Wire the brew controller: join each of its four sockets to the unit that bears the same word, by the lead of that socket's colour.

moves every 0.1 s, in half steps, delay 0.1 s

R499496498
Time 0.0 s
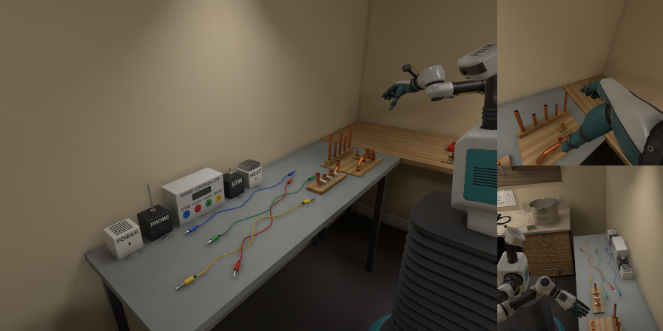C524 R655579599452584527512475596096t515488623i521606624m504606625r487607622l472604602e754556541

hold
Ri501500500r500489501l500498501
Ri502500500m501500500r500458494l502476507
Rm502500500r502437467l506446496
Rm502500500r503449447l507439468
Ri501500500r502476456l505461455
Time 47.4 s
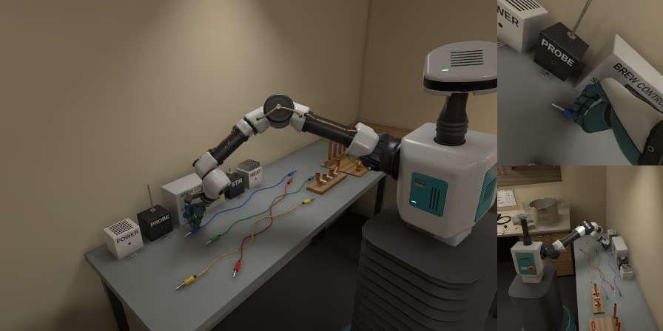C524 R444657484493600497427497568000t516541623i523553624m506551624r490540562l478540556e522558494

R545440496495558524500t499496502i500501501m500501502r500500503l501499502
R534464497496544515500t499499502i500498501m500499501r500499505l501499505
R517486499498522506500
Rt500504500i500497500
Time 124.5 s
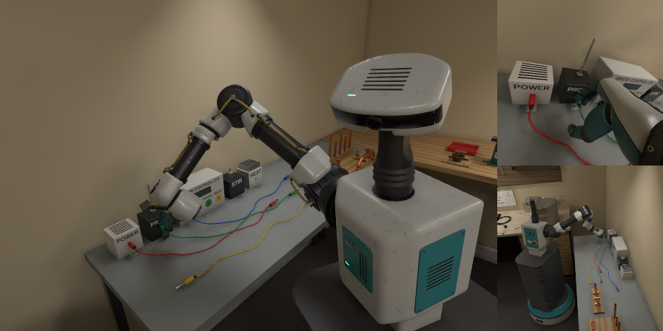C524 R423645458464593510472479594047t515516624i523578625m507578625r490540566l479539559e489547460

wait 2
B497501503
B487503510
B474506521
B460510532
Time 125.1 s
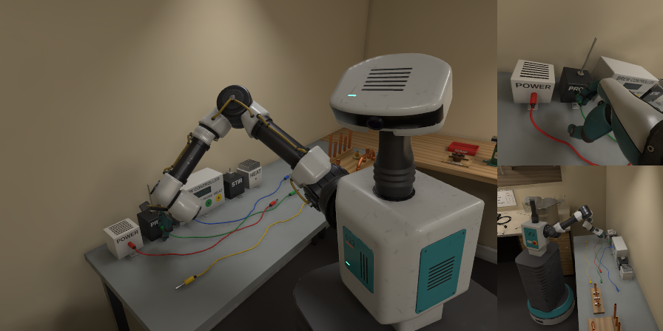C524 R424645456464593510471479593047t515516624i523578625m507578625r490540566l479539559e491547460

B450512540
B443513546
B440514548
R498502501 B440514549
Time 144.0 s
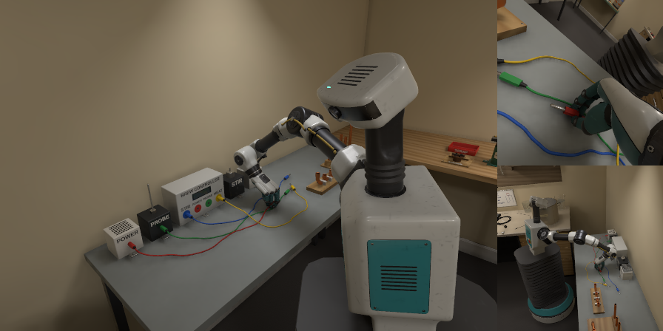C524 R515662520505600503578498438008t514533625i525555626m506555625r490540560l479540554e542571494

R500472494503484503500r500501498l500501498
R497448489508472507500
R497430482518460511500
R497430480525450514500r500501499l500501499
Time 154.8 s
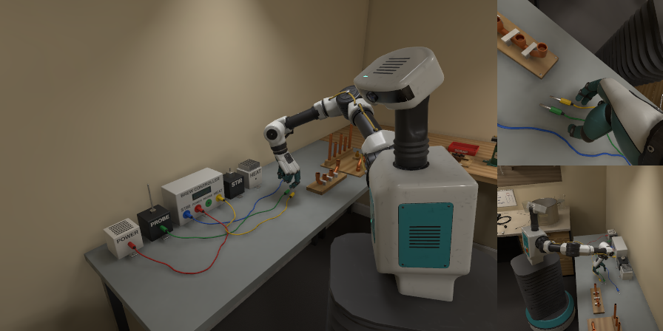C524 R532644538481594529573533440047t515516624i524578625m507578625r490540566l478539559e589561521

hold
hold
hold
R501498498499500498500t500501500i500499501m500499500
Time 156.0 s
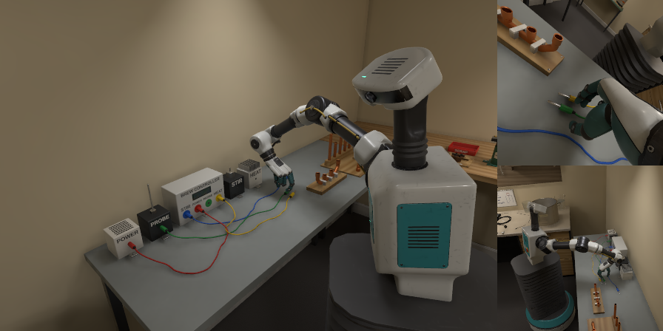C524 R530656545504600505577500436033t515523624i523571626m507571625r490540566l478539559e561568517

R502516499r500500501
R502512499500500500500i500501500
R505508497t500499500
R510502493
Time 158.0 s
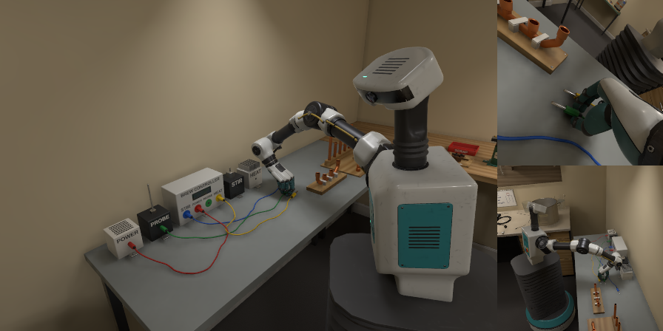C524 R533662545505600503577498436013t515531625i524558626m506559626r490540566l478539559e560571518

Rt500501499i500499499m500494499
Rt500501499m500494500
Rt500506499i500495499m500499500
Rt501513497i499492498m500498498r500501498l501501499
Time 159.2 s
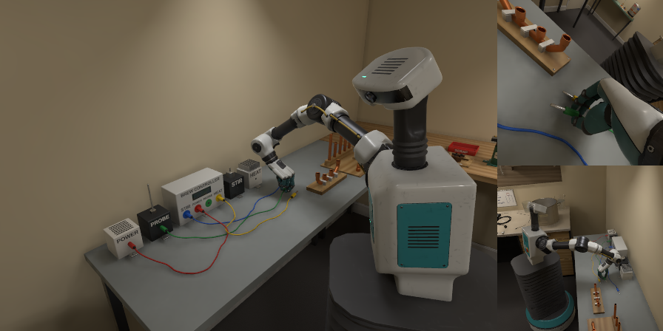C524 R532656544500600508586504449008t514532625i525555626m506555625r490540560l479540554e564566518

R506444481526444512500r500501497l500501498
R503462484524440505500
R496474484523438500500
R494480484520440495500r499501499l500501499
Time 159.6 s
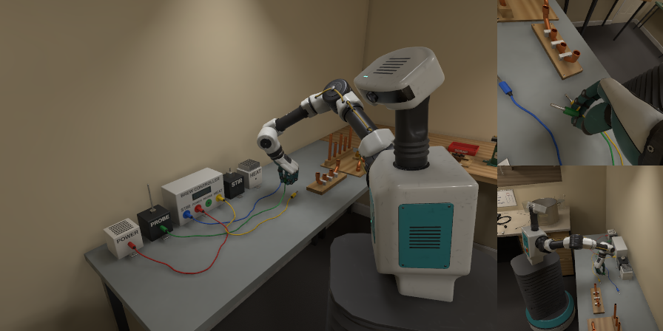C524 R533646541486596523598516489008t514532625i525555626m506555625r490541557l479540552e576554517

R492484483521440493500
R490492483519440491500
R487498482520440489500r500501499
R484502485518446489500
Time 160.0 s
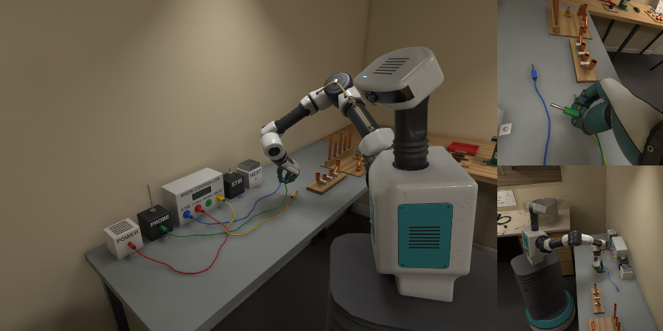C524 R530644538480594529594510533008t514532625i525555626m506555625r490542557l478541551e576549514

R487506488513462491500
R492504493506478495500
hold
R501498498
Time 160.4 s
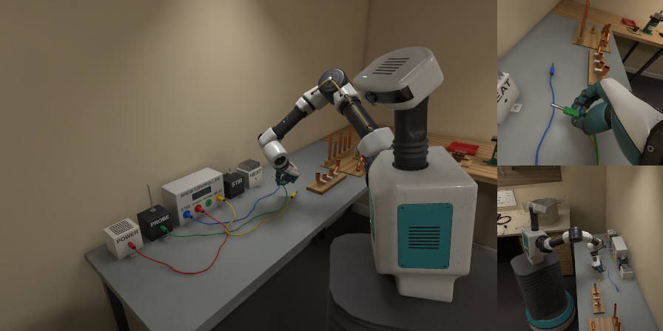C524 R527645537477593531583502555008t514532625i525555626m506555625r490542556l478541551e570545511

R501498496502500501500
hold
hold
hold
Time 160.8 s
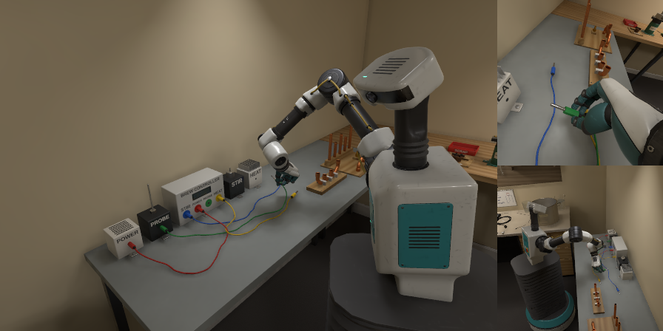C524 R527645537477592531583502556008t514532625i525555626m506555625r490542556l478541551e570545510

R502496499 B502503509
B507509525
B512516542
B515521555
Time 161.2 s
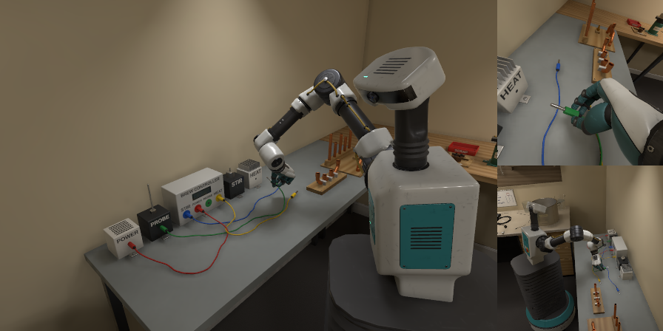C524 R519645532475592530580502559008t514532625i525555626m506555625r490542556l478541551e565545508

B517524563
B517524564
B515521557
B512516546
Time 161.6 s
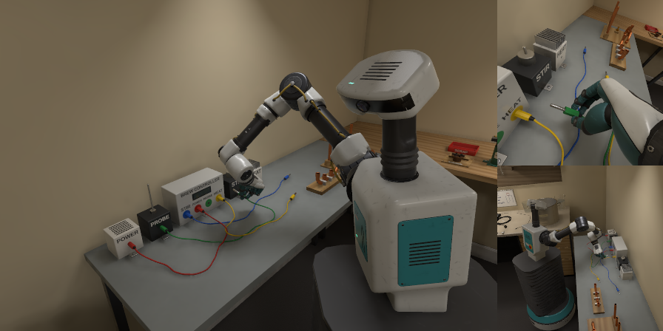C524 R486645508471592525568501573007t514532625i525555626m506555625r490542556l478541551e537544494

B508510529
hold
hold
hold
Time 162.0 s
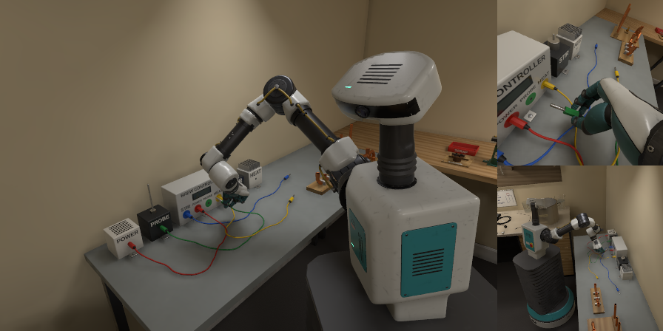C524 R474645497469592523563502578007t514532625i525555626m506555625r490542556l478541551e524545486

hold
R500496494500500500500
hold
hold
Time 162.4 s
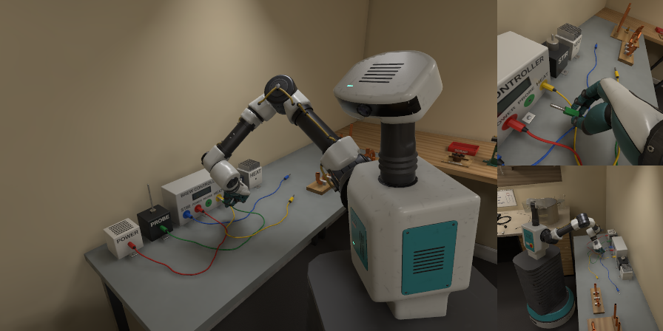C524 R475645498469592523563502578007t514532625i525555626m506555625r490542556l478541551e523545485

R502496499
hold
hold
R493506504487508494500
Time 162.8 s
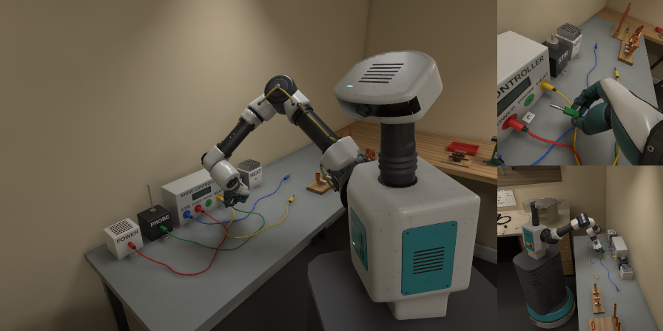C524 R475645498469592523563502578007t514532625i525555626m506555625r490542556l478541551e524545486

R484516512472516488500
R472528523460524480500
R464532529455528476500
R461526528462522481500
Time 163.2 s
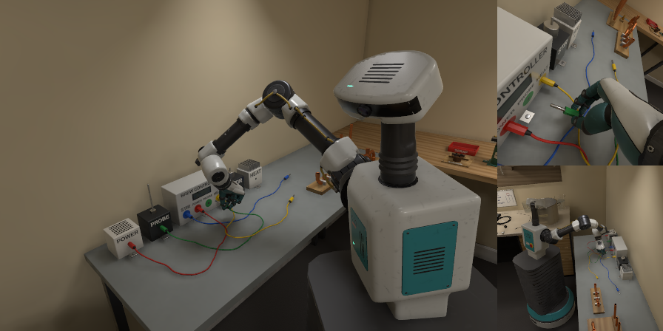C524 R471650501481598506573510568007t514532625i525555626m506555625r490542556l478541551e522549487

R466512525476514489500
R474502519
R481496515
R486494513
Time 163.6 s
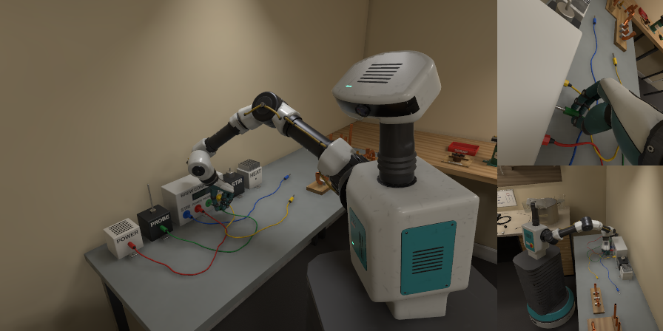C524 R465654505489599493580514559007t514532625i525555626m506555625r490542556l478541551e515556486

R488496511
R491498508
R494496507
R497494503
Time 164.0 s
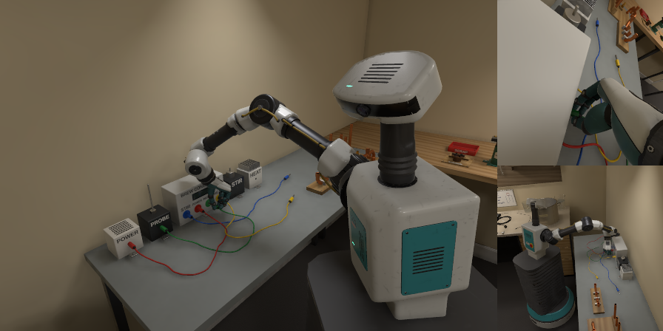C524 R462654508488599493580514559007t514532625i525555626m506555625r490542556l478541551e512558485

hold
R502496499
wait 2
R494496507t503526490i496487495m500489494r500501500
R485498515498500501500t504528489i496486494
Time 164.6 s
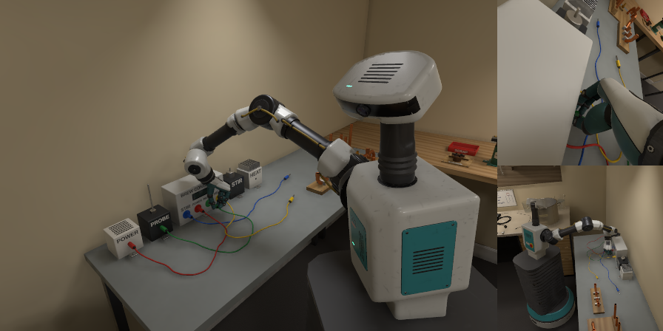C524 R461654508488599493580514559007t514532625i525555626m506555625r490542556l478541551e512558484

R482496518m499488494
R480496519t504528489i496485494
R480494519502500501500
R477494521
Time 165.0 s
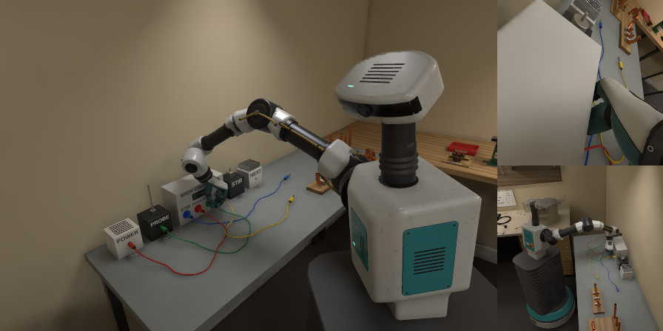C524 R459654511489599491580514558006t511533624i525555626m506555625r490543556l478541551e510560484

R478496519
R483496516
R485494515
hold
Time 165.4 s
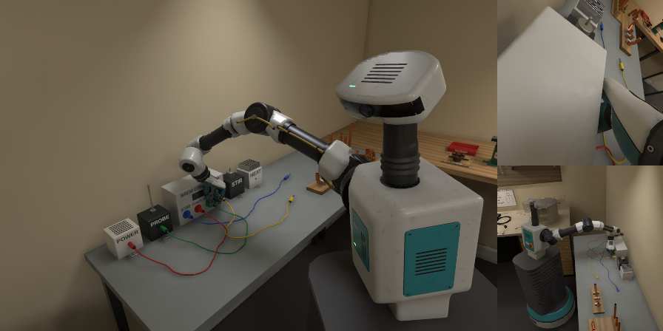C524 R457654513489599492580514558006t510533624i525554626m506555625r490543556l478541551e507563482

R492496506
R500496500
R506496495
R509496492
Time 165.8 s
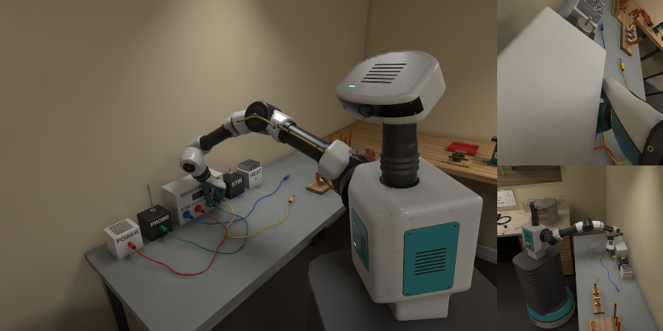C524 R457654513488599492580514559006t511533624i525554626m506555625r490543556l478541551e508562483

R507496492
hold
hold
R506494495t505525491i496488496m499491495
Rt504509497i499502499m500503499r500499504l500499501
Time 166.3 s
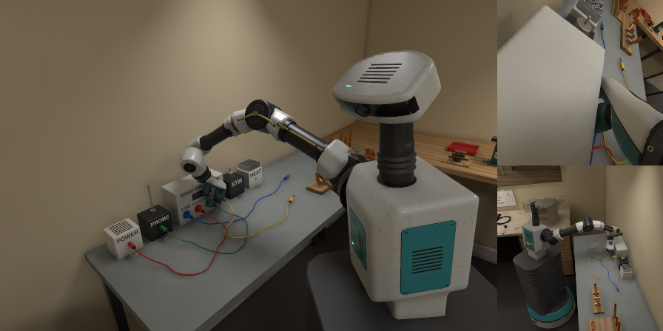C524 R457654512488599492580514559006t512533625i525555626m506555625r490543556l478541551e509561483

R507492496t503490500i499517500m500516500r500496505l501498506
R510488495500502500500t503483500i501523500m500520500r500498505l501498508
R514470496503506503500t501480500i499521499m500520500
R521454493508516507500t500488500i499510499m500510500r500500502
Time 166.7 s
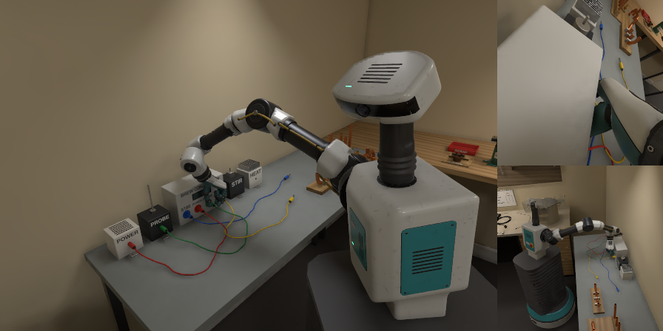C524 R458653512488599492580514558027t515526624i525569626m506568625r490540561l479539556e510560484

R530448490514534510500t500496500i499502499r500500502
R539452488517552513500t500501500r500500502
R544464486513564514500r500500502
R545474482506568514500r500500502
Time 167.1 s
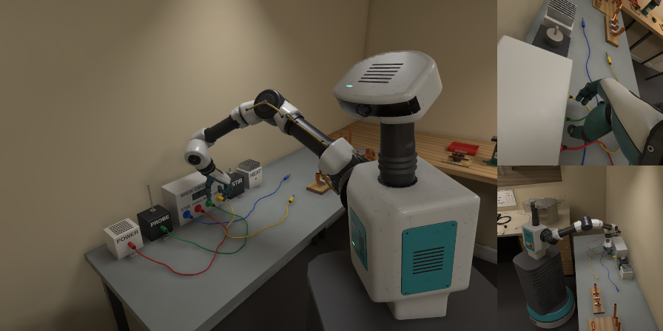C524 R463644511481598504590516541048t515515624i524578625m506578625r490540564l479539559e517554487

R545484480500568515500r500500502
R544490477497568516500
R545496475494566515500
R545502474491566516500
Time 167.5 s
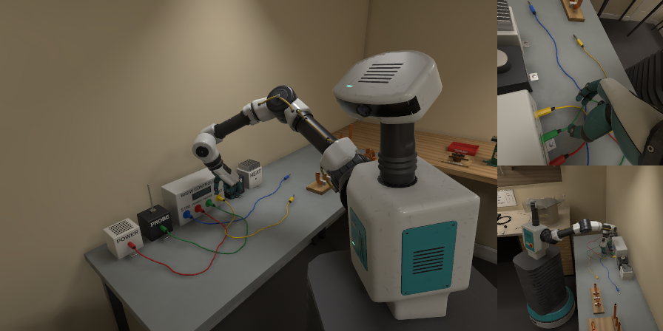C524 R471641508475595517597526496047t515516624i524578625m506578625r490540566l479539559e527554494

R546508472489568516500
R542512470489564516500
R531514473490550512500
R519512478494532507500
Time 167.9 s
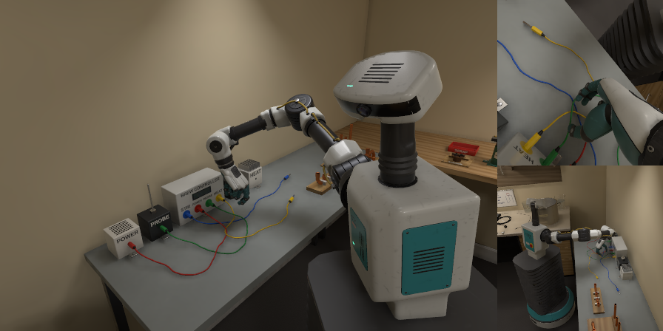C524 R480643503474594522581534452047t515516624i524578625m506578625r490540566l479539559e543566504

R510506488498516501500
hold
R502496499500500500500
R502496499
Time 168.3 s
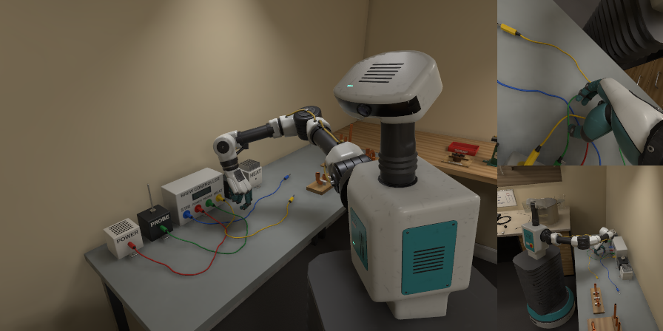C524 R482645500474594523571535439047t515516624i524578625m506578625r490540566l479539559e549574507

hold
B499499500
B497497500
B494493500
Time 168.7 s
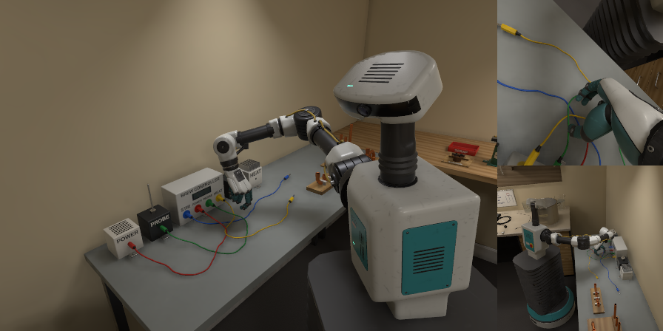C524 R482645500474594523571534439047t515516624i524578625m506578625r490540566l479539559e549574507

B491488500
B488484500
B485481500
B482478500
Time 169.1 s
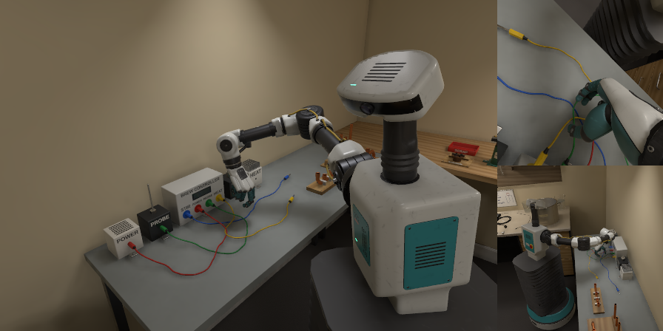C524 R485645505474594523572535439047t515516624i524578625m506578625r490540566l479539559e552575512

B479474500
B477472501
B475469501
B474467500
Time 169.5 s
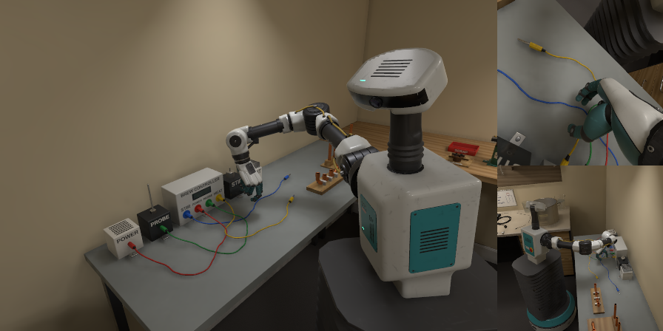C524 R494645516474594523572535439047t515516624i524578625m506578625r490540566l479539559e560575523

B473465500
B471464500
B470464500
B470463500
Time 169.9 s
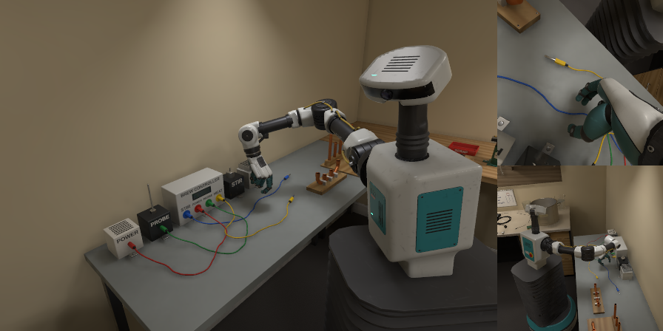C524 R504645531474594523572534439047t515516624i524578625m506578625r490540566l479539559e571574538

B471463501
B471463501
B471464500
B472465500
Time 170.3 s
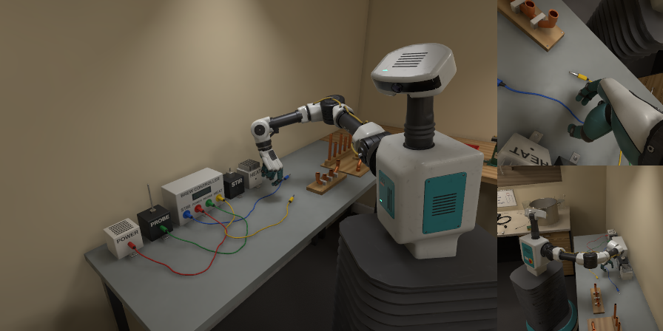C524 R516645547474594523572534439047t515516624i524578625m506578625r490540566l479539559e583574554

B473467500
B475469500
B477471500
B479474501
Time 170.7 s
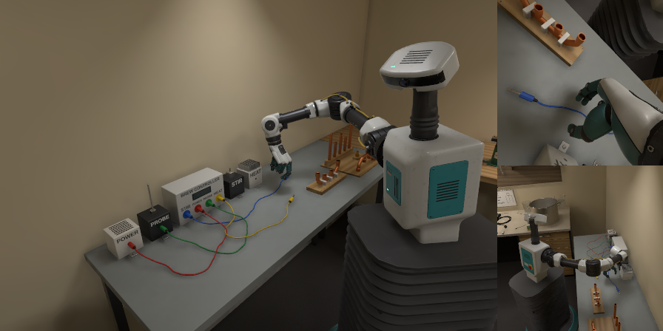C524 R527645562474594523572535439047t515516624i524578625m506578625r490540566l479539559e594574569

B481477501
B485481500
B488484500
B490488500
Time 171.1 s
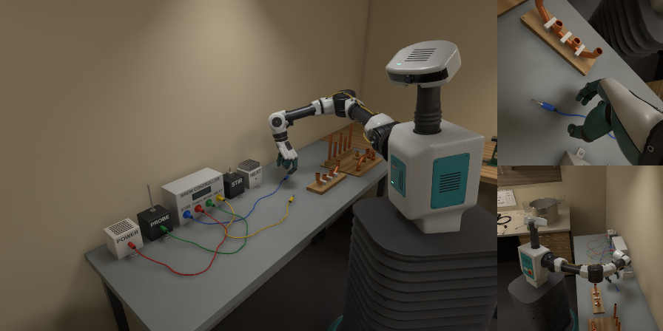C524 R535645572474594523572535439047t515516624i524578625m506578625r490540566l479539559e601574579

B493492500
B497496500
hold
hold
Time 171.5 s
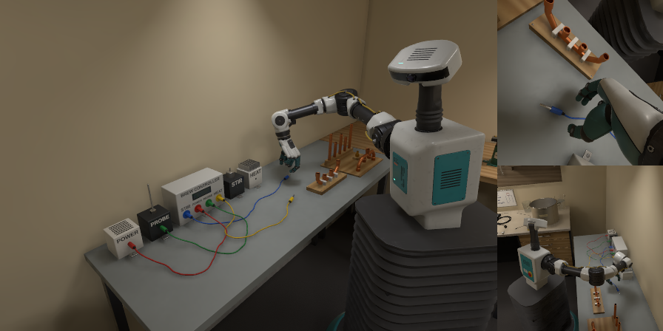C524 R538645576474594523572535439047t515516624i524578625m506578625r490540566l479539559e604574583

R498510506493500490500t500505500i500495500m500495500
R498524514487500480500
R494532519484500475500t500505500m500495500
R493540517483500474500t500504500i500496500m500495500
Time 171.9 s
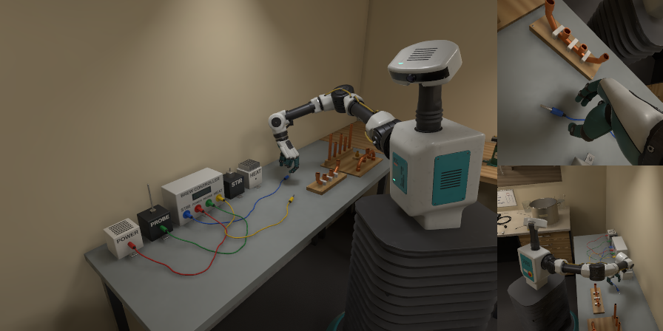C524 R537647577481596519574527438040t515519624i524574625m506574625r490540566l479539559e598568581

R493548517483500472500t500504500i500496500m500495500
R494552515483500474500t500504500i500496500m500495500
R496546507487500482500t500504500i500496500m500495500
R499534502493500490500t500504500i500496500m500495500
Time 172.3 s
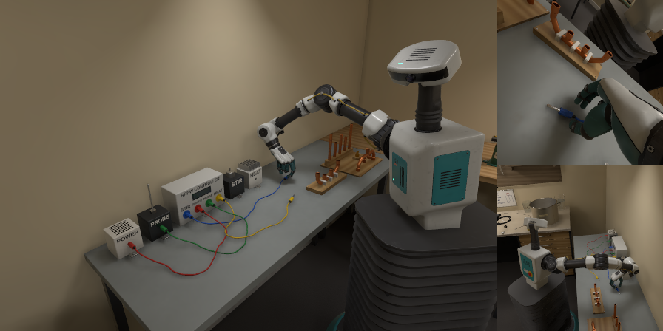C524 R536657580500600506577504436030t515524625i524570625m506568625r490540566l479539559e578569573

R502516499t500505500i500496500m500495500
Rt500505500i500496500m500495500
Rt499505500i500496500m500495500
Rt499506500i500496500m500495500
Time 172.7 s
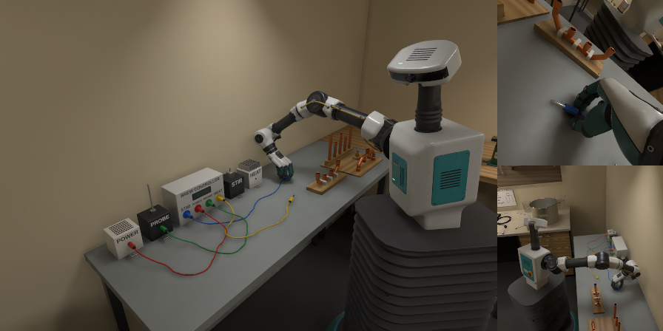C524 R535662581505600503577498436021t516527625i524565625m506562625r490540566l479539559e573572570

Rt499507499i500496500m500495500
Rt499507499i500496500m500495500
Rt500507499i500495500m500495500
Rt500504500i500495500m500499500
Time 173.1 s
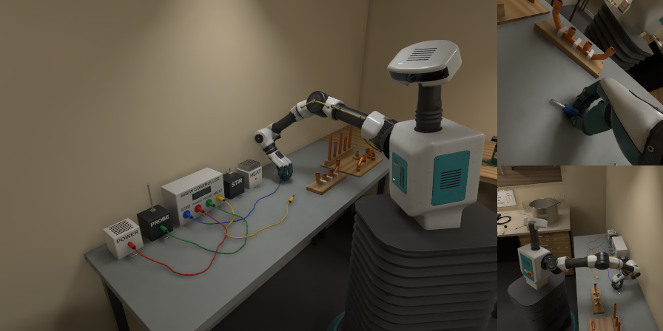C524 R535662581504600503577499436011t515532625i524560625m506556625r490540566l479539559e573572570

Rt500503499i500499499m500499499
Rt500510497i499496498m500495498r500500499l500500499
Rt501516495i498493498m500492497r500500497l500500497
Rt501519494i498491498m499491496
